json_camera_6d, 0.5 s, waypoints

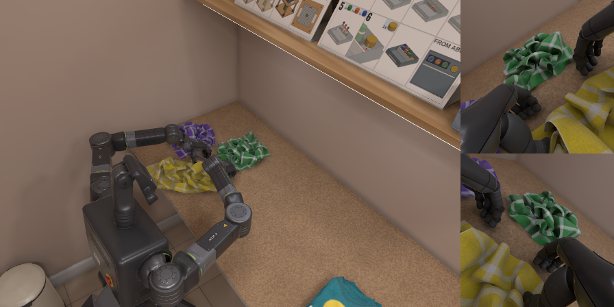R -40 107 1721, -10 65 75, 58 -57 57, 47, tips 15 16 124, 21 78 125, 4 78 125, -12 79 122, -28 81 109. L -136 38 1802, 14 82 56, -84 39 -36, 46, tips 15 -17 124, 21 -78 125, 4 -77 125, -13 -78 122, -28 -80 110. Base. Camera 1239, -2 -75 -66
{"right": {"position": [-0.040, 0.107, 1.721], "rotation": [-0.806, -0.495, 0.325, 0.584, -0.575, 0.574], "gripper": 0.047, "thumb": [0.015, 0.016, 0.124], "index": [0.021, 0.078, 0.125], "middle": [0.004, 0.078, 0.125], "ring": [-0.012, 0.079, 0.122], "little": [-0.028, 0.081, 0.109]}, "left": {"position": [-0.136, 0.038, 1.802], "rotation": [0.516, 0.417, -0.748, -0.845, 0.395, -0.362], "gripper": 0.046, "thumb": [0.015, -0.017, 0.124], "index": [0.021, -0.078, 0.125], "middle": [0.004, -0.077, 0.125], "ring": [-0.013, -0.078, 0.122], "little": [-0.028, -0.080, 0.110]}, "base": [0.000, 0.000, 0.000]}

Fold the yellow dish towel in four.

{"right": {"position": [-0.040, 0.109, 1.723], "rotation": [-0.806, -0.494, 0.325, 0.584, -0.575, 0.573], "gripper": 0.044, "thumb": [0.015, 0.018, 0.125], "index": [0.021, 0.075, 0.125], "middle": [0.004, 0.075, 0.125], "ring": [-0.012, 0.076, 0.122], "little": [-0.028, 0.078, 0.109]}, "left": {"position": [-0.135, 0.040, 1.805], "rotation": [0.514, 0.420, -0.748, -0.846, 0.393, -0.360], "gripper": 0.043, "thumb": [0.015, -0.019, 0.125], "index": [0.021, -0.075, 0.125], "middle": [0.004, -0.074, 0.125], "ring": [-0.013, -0.075, 0.122], "little": [-0.028, -0.078, 0.110]}, "base": [0.000, 0.000, 0.000]}
